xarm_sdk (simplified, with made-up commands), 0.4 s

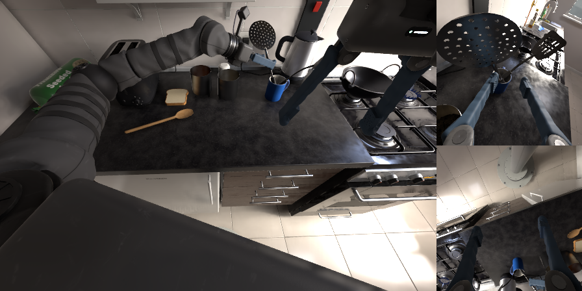R 327 -94 1218, 0 0 -100, -16 99 0, 124. L 707 41 1115, 58 -68 -45, -71 -70 13, 49. Camera 88 23 1416, 54 18 -82, 32 -95 0
right.set_servo_cartesian([327.0, -93.9, 1218.4, 180.0, 0.0, -170.7])
right.set_gripper_position(850)
left.set_servo_cartesian([707.3, 40.9, 1114.6, 163.7, -62.2, -30.9])
left.set_gripper_position(336)

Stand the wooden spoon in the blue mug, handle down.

left.set_servo_cartesian([693.1, 63.2, 1108.5, 166.7, -58.8, -34.1])
